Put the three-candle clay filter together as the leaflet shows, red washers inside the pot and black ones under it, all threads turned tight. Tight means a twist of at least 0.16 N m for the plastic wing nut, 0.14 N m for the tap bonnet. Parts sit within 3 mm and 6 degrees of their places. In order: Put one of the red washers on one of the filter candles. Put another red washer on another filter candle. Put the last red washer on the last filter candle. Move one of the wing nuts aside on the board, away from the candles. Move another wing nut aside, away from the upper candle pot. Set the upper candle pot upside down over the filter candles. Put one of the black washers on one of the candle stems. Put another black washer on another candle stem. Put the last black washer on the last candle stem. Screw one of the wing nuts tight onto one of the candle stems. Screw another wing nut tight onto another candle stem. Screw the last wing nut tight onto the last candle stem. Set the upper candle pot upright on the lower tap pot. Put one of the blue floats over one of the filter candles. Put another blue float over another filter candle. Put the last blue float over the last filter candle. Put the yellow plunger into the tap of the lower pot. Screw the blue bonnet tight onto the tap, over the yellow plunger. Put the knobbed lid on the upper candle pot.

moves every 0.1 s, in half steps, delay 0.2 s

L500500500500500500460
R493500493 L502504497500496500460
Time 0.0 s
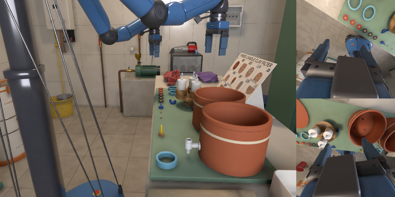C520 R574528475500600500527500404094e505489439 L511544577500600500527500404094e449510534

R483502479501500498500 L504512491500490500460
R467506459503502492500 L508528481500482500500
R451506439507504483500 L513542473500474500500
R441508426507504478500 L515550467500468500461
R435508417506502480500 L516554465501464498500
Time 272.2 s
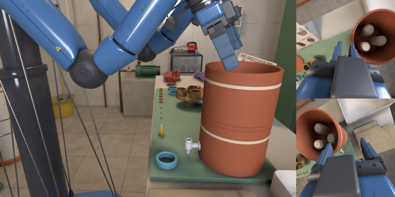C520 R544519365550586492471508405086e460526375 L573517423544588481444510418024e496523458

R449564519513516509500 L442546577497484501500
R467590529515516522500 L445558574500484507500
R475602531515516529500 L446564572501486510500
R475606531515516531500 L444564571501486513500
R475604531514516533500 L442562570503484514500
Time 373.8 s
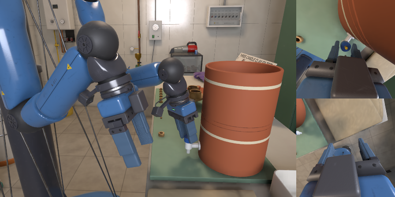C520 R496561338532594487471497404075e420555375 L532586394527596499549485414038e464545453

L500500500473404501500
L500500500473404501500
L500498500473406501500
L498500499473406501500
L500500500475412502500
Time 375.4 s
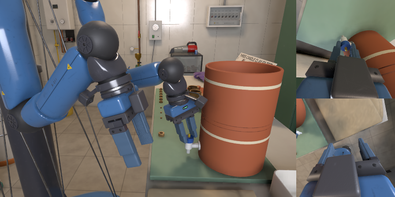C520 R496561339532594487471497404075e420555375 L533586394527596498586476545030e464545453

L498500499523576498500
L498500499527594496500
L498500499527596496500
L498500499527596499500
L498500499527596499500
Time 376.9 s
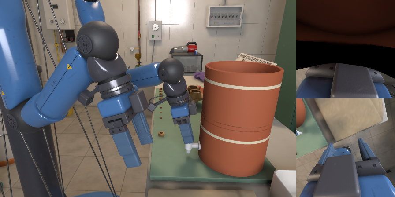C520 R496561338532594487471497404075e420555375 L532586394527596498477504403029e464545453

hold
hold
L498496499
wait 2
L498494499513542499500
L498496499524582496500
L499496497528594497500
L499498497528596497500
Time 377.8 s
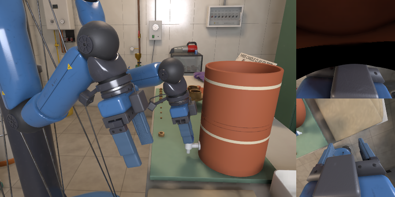C520 R496561339532594487471497404075e420555375 L532586394527596498464508407029e464545453

L498498499527598499500
L498500499527596499500
L498500499528596497500
L498500499528596497500
L498500499527596496500
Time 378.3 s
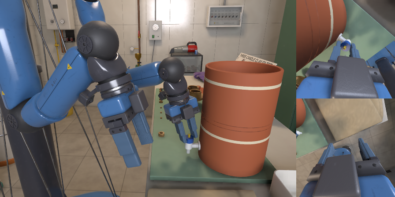C520 R496561339532594487471497404075e420555375 L533586393527596498407526475030e464545453

L500500500525590498510
L500500500516554498508
L500500500506518499500
hold
hold
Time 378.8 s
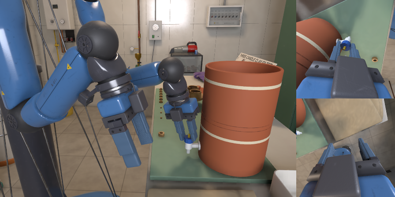C520 R495561338532594487471497404075e420555375 L532586393528596498419524554030e464545453

hold
L500500500497492501500
L500500500487458501500
L500500500477424502500
L499500502475408502500
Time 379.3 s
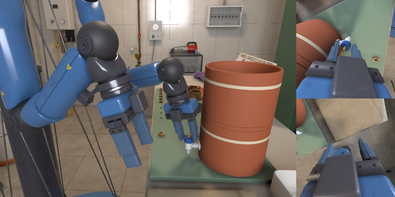C520 R495561338532594487471497404075e420555375 L532586393528596498419524553038e464545453

L499500502473406501500
L500500500473406501500
L500500500473406501500
L500498500473406501500
L498498499475404502500
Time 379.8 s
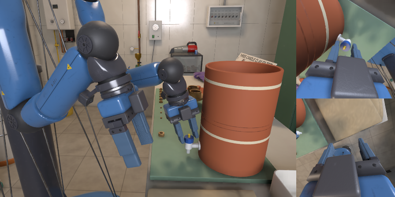C520 R496561338532594487471497404075e420555375 L532586393528596498408526470038e464545453

L500500500473404504500
L500500500473406501500
L500500500473406501500
L500498500473406501500
L500498500473406501500
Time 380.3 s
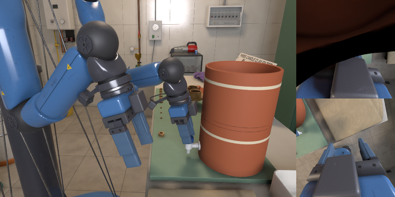C520 R496561338532594487471497404075e420555375 L533586393528596499470507405038e464545452

L499500502473406501500
L499500502473406501500
L500500500473404501500
L500500500472404503500
L500498500472406503500
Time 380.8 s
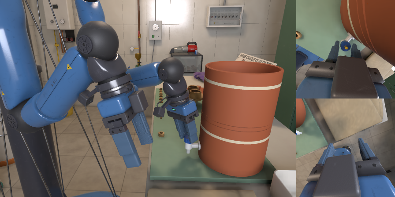C520 R495561338532594487471497404075e420555375 L532586393528596499557483420038e464545453

L500498500473406501500
L498500499473406501500
L498500499473406501500
L500500500476412501500
L500500500484446502500
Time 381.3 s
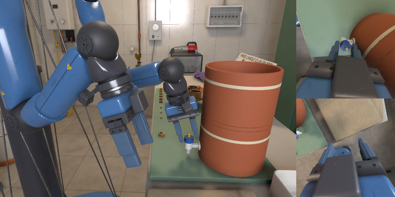C520 R496561338532594487471497404075e420555375 L532586393527596498596473502038e464545453

L500500500494482501500
hold
L500498500500500500486
hold
hold
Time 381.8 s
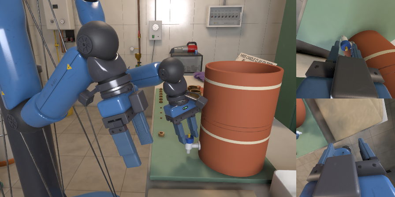C520 R496561338532594487471497404075e420555375 L532586393527596498586477545038e464545453

hold
L498500499503508499500
L498500499513540499500
L498500499523576498500
L499500502525592498490
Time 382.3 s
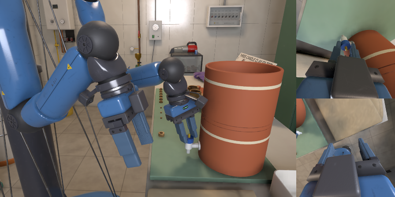C520 R496561339532594487471497404075e420555375 L533586393527596498587476543030e464545453

L499500502525596498500
L500500500528596497500
L500500500528594497500
L500500500527596499500
L500502500527596499500
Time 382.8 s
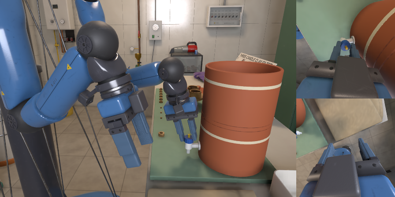C520 R495561338532594487471497404075e420555375 L532586393527596498587474459030e464545453

L500502500527594499500
L500502500527594499500
L500502500527594499500
L500500500528596497500
L501500498528596497504
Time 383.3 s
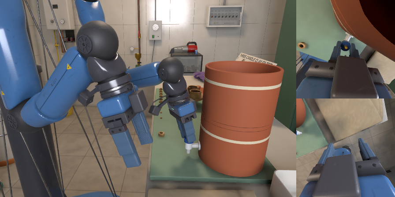C520 R495561339532594487471497404075e420555375 L532586393527596498518493402029e464545453

L501498498528594497500
L501496498528594497500
L501498498529596495500
L499498497529596495500
L499500497529596495490
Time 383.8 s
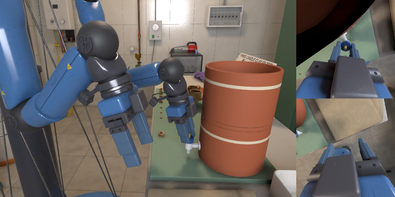C520 R496561339532594487471497404075e420555375 L532586394527596497434516427030e464545453

L499500497528596497500
L499500497528596497500
L499500497528596497500
L500502500525590498511
L501502503516556498500
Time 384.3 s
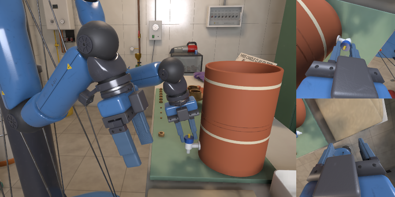C520 R496561339532594487471497404075e420555375 L532586393527596498405527513031e464545452

L502502504506520499500
hold
hold
hold
hold
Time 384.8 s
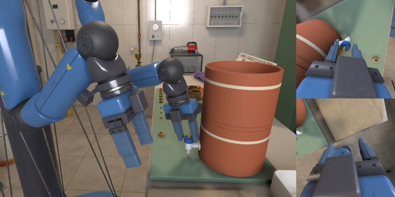C520 R496561338532594487471497404075e420555375 L532586393527596498420524555042e464545453

hold
hold
hold
hold
L500500500487456501496
L500500500475410502500
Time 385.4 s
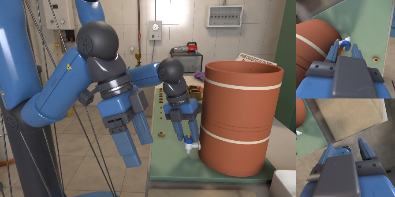C520 R496561338532594487471497404075e420555375 L532586393528596498420524555042e464545453

L500500500470396502500
L500500500470396502500
L500500500470396502500
L500500500470396502500
L499500502470396502500
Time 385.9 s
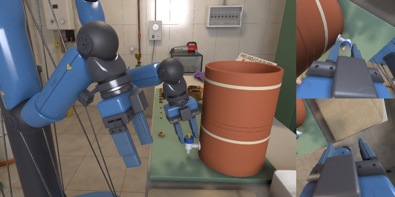C520 R495561338532594487471497404075e420555375 L532586393528596498408526471038e464545453

L499500502470396502500
L500498500470396502500
L500498500470396502500
L498500499470396502500
L498500499470396502500
